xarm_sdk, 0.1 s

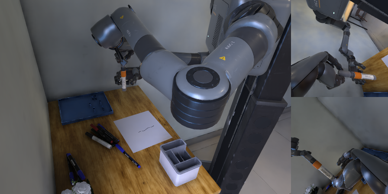R 460 -15 172, 4 100 -7, 100 -3 2, 42, tips 17 17 124, 26 76 124, 6 76 125, -13 40 67. L 464 34 302, 34 -46 -82, 59 78 -20, 3, tips 18 -34 123, 25 -61 125, 6 -45 63, -14 -43 57. Base. Camera 306 766 625, 6 -83 -56, -99 -11 5
right.set_servo_cartesian([460.0, -14.6, 172.4, 161.4, -86.0, 106.6])
right.set_gripper_position(374)
right.move_thumb(16.8, 17.1, 123.6)
right.move_index(26.2, 75.9, 124.5)
right.move_middle(5.6, 75.8, 124.7)
right.move_ring(-13.1, 39.9, 66.5)
left.set_servo_cartesian([464.3, 34.2, 302.5, -166.1, 32.5, 150.8])
left.set_gripper_position(26)
left.move_thumb(17.5, -33.6, 123.0)
left.move_index(24.7, -60.7, 124.5)
left.move_middle(5.6, -45.3, 63.1)
left.move_ring(-13.5, -42.6, 56.5)
base.move(0.0, 0.0, 0.0)

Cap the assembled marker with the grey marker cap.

right.set_servo_cartesian([442.3, -9.9, 146.8, 178.0, -73.9, 90.2])
right.set_gripper_position(375)
right.move_thumb(16.4, 16.9, 123.6)
right.move_index(25.8, 76.0, 124.4)
right.move_middle(5.6, 75.5, 124.7)
right.move_ring(-13.1, 39.9, 66.7)
left.set_servo_cartesian([444.3, 55.1, 306.3, -166.1, 32.4, 140.9])
left.set_gripper_position(0)
left.move_thumb(21.9, -50.6, 117.1)
left.move_index(23.8, -41.9, 116.6)
left.move_middle(5.6, -44.5, 63.5)
left.move_ring(-13.4, -42.6, 56.4)
base.move(0.2, 0.0, 0.0)
